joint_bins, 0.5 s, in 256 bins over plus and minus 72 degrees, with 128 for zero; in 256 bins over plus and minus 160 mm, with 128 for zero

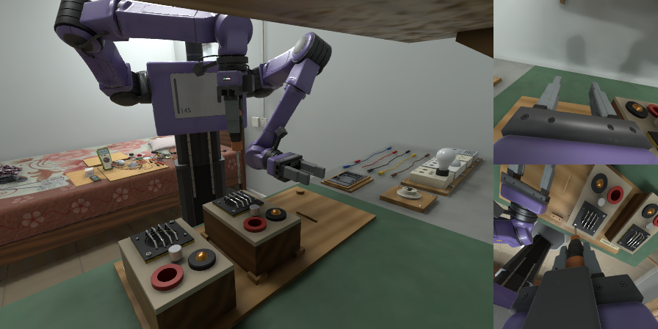R joints 121 13 74 88 -29 -100 41, 465 21 1082, 0 0 -100, 85 -52 0, 30. L joints 111 13 27 122 -113 -132 23, 524 203 948, 94 35 -6, 35 -94 0, 54. Torso joints 760. Camera 1036 -143 1184, -90 30 -32, 32 95 -4

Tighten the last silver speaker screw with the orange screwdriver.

109 130 150 126 119 107 42 1 128 128 128 128 128 128 128 146 128
